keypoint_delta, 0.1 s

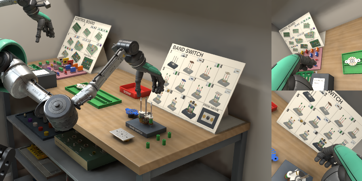R 48 521 1415, 0 100 0, 79 0 61, 62, tips 15 8 125, 21 85 126, 4 86 126, -13 86 122, -27 88 110. L -422 397 1798, 0 100 0, -39 0 -92, 96, tips 15 12 123, 21 -106 124, 4 -106 125, -13 -107 122, -28 -104 102. Base. Camera 1525, 0 34 94, 100 -1 0

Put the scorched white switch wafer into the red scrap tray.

R499504502498501500498501500t500500500i500500500m500500500r500500500l500500500 L500500500 B500500500
